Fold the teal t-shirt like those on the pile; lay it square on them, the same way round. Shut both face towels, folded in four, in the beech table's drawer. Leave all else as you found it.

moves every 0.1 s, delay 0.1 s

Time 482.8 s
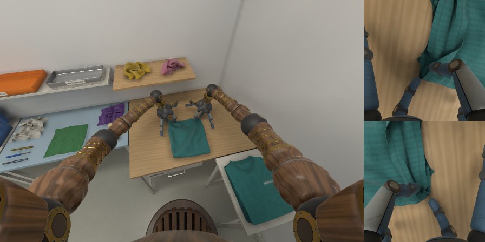C552 R535717429476597493567522571036t500472679i645500658m500528679r354500658e581620337 L476717421525597504590479463036t500528679i646500658m500472679r354500658e411634325 E500552

R500499502 L500499502501500500500
R500498501 L500498502
R499498501 L499498501501500501500
R500498500
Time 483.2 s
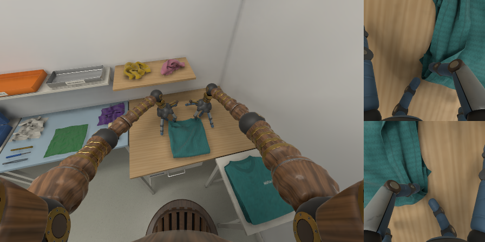C552 R535717431476597493567522571036t500472679i645500658m500528679r354500658e579619338 L476717422524597505590479463036t500528679i646500658m500472679r354500658e412633326 E500552

L500499499
hold
hold
hold
hold
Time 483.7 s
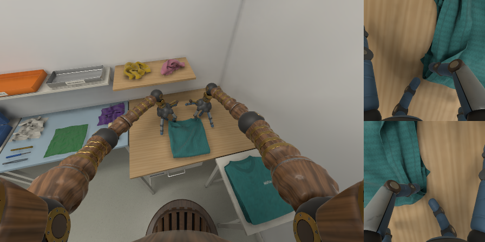C552 R535717432476597494567521571036t500472679i645500658m500528679r354500658e578619339 L476717423523597505591480463036t500528679i646500658m500472679r354500658e412633326 E500552

R500498497
R500498496
hold
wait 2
R501496497500501499500t500499500m501500500e497495502 L499497497499499500500t500501500m500499500
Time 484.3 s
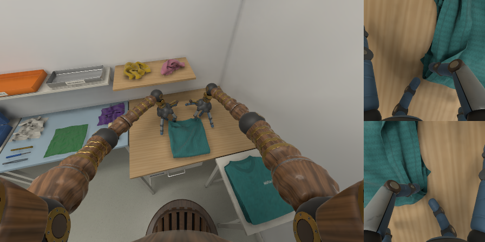C552 R535717431476597494567521571036t500472679i645500658m500528679r354500658e579619338 L475717423523597505591480463036t500528679i646500658m500472679r354500658e412633326 E500552

R503494495500503498500t500498500m500501500e503496502 L499494495499498501500t500502500m500498500
R504493494500504497500 L499493494499497502500
R504494493499504497500t500498500m500503500 L499494493498497502500t500502500
R503495493499504498500m500502500 L499495493497498502500t500502500m500499500
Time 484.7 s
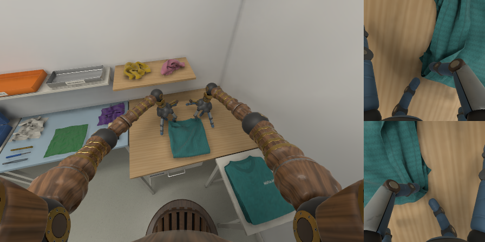C552 R536715430478598495570519568039t500471679i645500658m500529679r354500658e583619337 L475715421522597504592481465039t500529679i646500658m500471679r354500658e411633325 E500552

R503495494499505498500t500498500m500503500 L499496494498498502500t500502500m500498500
R502496495499505497500t500498500 L500496494498497503500t500502500
R502496495499505496500t500497500m500502500 L500497493497497503500m500498500
R503497494499505496500m500502500 L500497494497497502500t500502500m500497500
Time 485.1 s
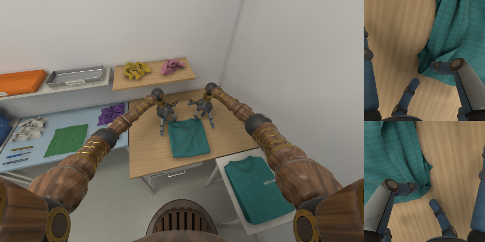C552 R537714428482598494576517563043t500469679i645500658m500532679r354500658e585620336 L475714419518598502594483470043t500531679i646500658m500469679r354500658e411633326 E500552

R503498494499505497500t500498500m500503500 L500498495497497502500
R502499494499505497500t500498500 L501498495498497503500t500502500m500497500
R500499495499504497500 L501499495498497503500t500502500
R499500495499503497500 L501501496
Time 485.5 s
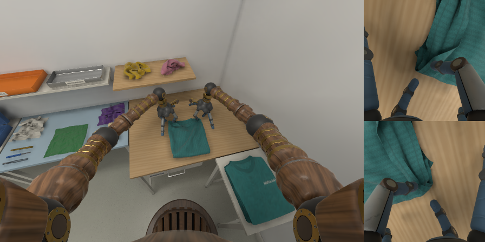C552 R538713427487599494581514556049t500466679i645500658m500534679r354500658e587620336 L475713417515599499596485475048t500533679i646500658m500466679r354500658e413632327 E500552

R500501496500503498500 L501502497500499501500
R500503496501503499500 L501504497500499502500e505496505
R500505496501502499500 L502505497500498502500
R499507496500502499500 L502506498
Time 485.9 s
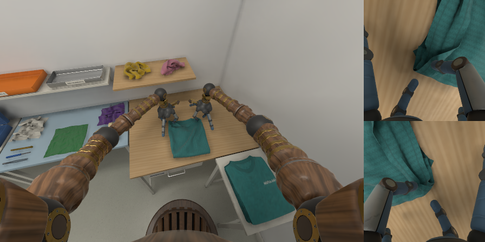C552 R538714425490599495584512552050t500465679i645500658m500535679r354500658e587621335 L475714416512599498597488477050t500535679i646500658m500465679r354500658e414632327 E500552

R498508496500502498500 L501508498500499501500
R498508496501502498500 L501508498500499502500
R498508497501502499500 L502508498
R499507497 L502507498501499501500
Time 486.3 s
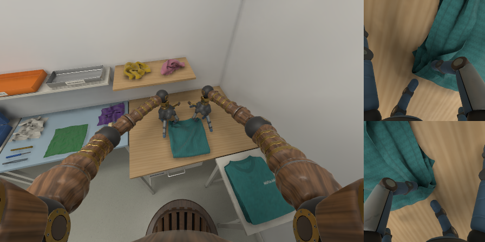C552 R538718424492600495586509550050t500465679i645500658m500535679r354500658e586623334 L476718416510599498597490480050t500535679i646500658m500465679r354500658e415632328 E500552

R499506497500501499500 L502507498
R499503498 L501504499
hold
L499498499500499500500
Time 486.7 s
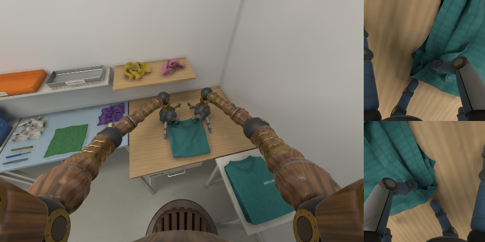C552 R537721424493600495587509548050t500465679i645500658m500535679r354500658e584624334 L477721415509600499598491480050t500535679i646500658m500465679r354500658e417633327 E500552

hold
L500499499
hold
hold
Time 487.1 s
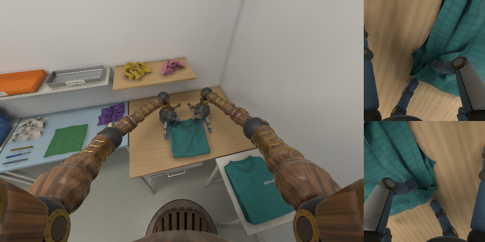C552 R537721424493600496587509548050t500465679i645500658m500535679r354500658e584624334 L476721415509600498598491481050t500535679i646500658m500465679r354500658e417633327 E500552

R500499499
hold
R500499499
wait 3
R500500498
R500501498t500501500 L500501498
R500501498 L500502498
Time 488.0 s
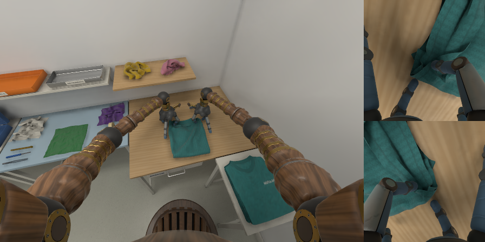C552 R537721424493600496587509548050t500465679i645500658m500535679r354500658e584624334 L476721416509600498598491481050t500535679i646500658m500465679r354500658e417633327 E500552

R499501499 L500503499
R499502499 L500502499
Rt500499500 L500502499
L500502499
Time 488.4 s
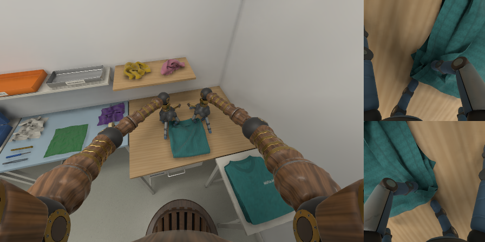C552 R537722424493600495587509548049t500466679i645500658m500535679r354500658e583624335 L477722416509600498598491481050t500534679i646500658m500465679r354500658e418633328 E500552

R500501499
R500502499
L500502499
Rt500498501
R500502499 Lm501500500
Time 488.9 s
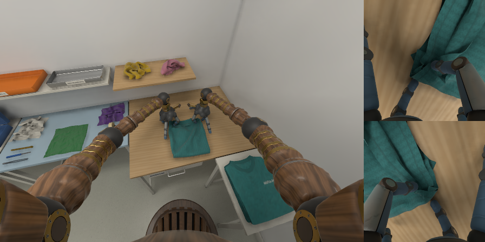C552 R537722425492600495587509548049t500466678i645500658m500535679r354500658e582624335 L477722416509600498598491481049t500534679i646500658m500465679r354500658e418633328 E500552

hold
R500502498
L500502499t500501501
hold
Rt500499500m500498499 Lt500499500m500502499
R499503498t500505499i497500502m500491497r503500503 L501503499t500495498i498500502m500508497r503500503
Rt500503501i501500499m500496500r500499500 L501502499t500489495i495500504m500516493r506500505
R499502498t500505498i499500501m500491496r502500502 L501501499t500483492i492500507m500524488r508500506
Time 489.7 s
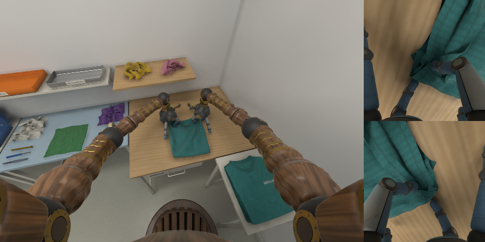C552 R537723424492600495587509548046t500467678i645500658m500533678r354500658e582624335 L477723416510600498598490481046t500533678i646500658m500468678r355500658e418633328 E500552

Rt500497501i502500498m500502502r499500499 Lt500485493i492500507m500521489r508500506
R500502498t500501500i501500500m500498500 L501501498t500505504i504500496m500492506r495500496
R499501498t500508497i496500504m500490496r501500501 L501500498t500508507m500486510r492500494
Rt500501502i501500499m500499501r498500498 L501500498
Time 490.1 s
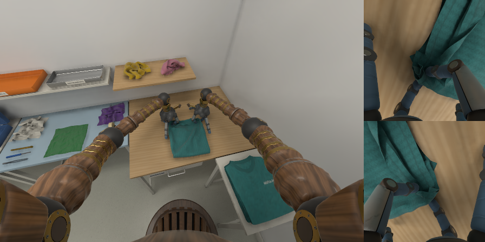C552 R536723424492600495587509548040t500469677i645500658m500529678r356500659e583624334 L477723416509600498598491481011t500519672i638500664m500488669r362500664e419634328 E500552

R499502498t500501502m500499502 L502502498t500497499i501500500m500509496r501500500
Rt500499503i502500498m500502504 L502503499t500484493i494500505m500529485r506500505
R499502498t500501502m500498502 L502502499t500501503i501500499m500499502r499500499
Rt500502501m500496500 L501502499t500507505m500490506
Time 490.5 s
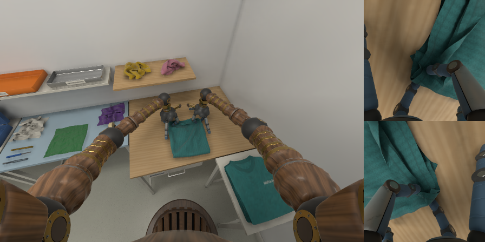C552 R536722424492600495587509548033t500474678i642500661m500526679r356500660e582624335 L478723416509600499598491481013t500517674i643500660m500485673r358500660e419634328 E500552

R499503497t500503501m500495500 Lt500500501i501500499m500499501r499500500
Rt500503501 L502503498t500490495i494500505m500520488r508500506
R500503498t500503501m500495500 Lt500481489i492500506m500533477r508500506
R500503498t500505497i502500498m500488494r499500499 L501502498t500483489i492500506r510500508
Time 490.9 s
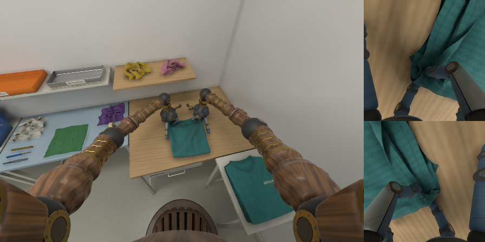C552 R535722424492600495587509548025t500478678i643500660m500522680r356500660e582625335 L478723416509600499598490481008t500514674i643500660m500487674r357500660e419634328 E500552

R500503498t500516491i498500501m500473484r502500502 L500502499t500484490i492500506r505500503
R500503498t500525484i494500505m500463473r506500505 L500502499i492500505r502500502
R500501498t500522486i492500506r508500506 L501502498i492500505r501500501
R500501498t500519488i494500505m500475481r509500507 Li492500505
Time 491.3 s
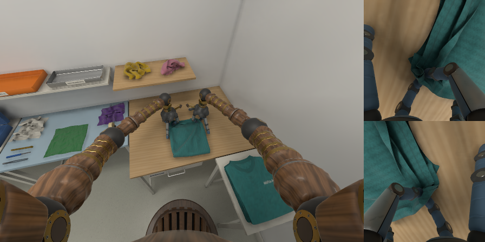C552 R535723423492600495587509548002t500485674i639500664m500507672r359500662e582625334 L479723416509600498598491481002t500511673i633500667m500489672r371500671e419634328 E500552

R500502498i495500503r506500505 L501502498i492500505m500524482
R499501498i498500501r503500502 Li492500504r501500500
R499502498i498500501 L501502498i491500504
R499502498i494500503r503500502 L502502498i492500504
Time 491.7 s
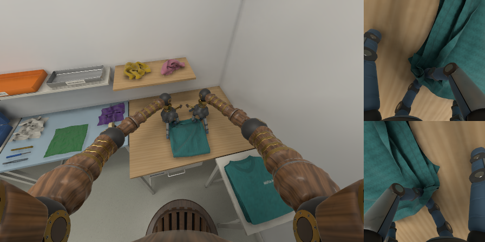C552 R534723423493600496587509548002t500486674i630500670m500507673r370500670e582625334 L479723415509600499598491481002t500511673i623500673m500489672r372500671e420634328 E500552

R499502497i493500504r503500502
Ri493500504
Ri494500503
Ri495500502
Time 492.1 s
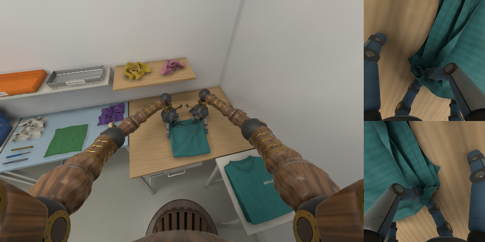C552 R534723423493600496587509548002t500486674i624500673m500508673r372500672e582625334 L479723415509600499598491481002t500511673i616500677m500489672r377500675e420634328 E500552

hold
Ri496500502 L501503498
Ri496500502
hold
hold
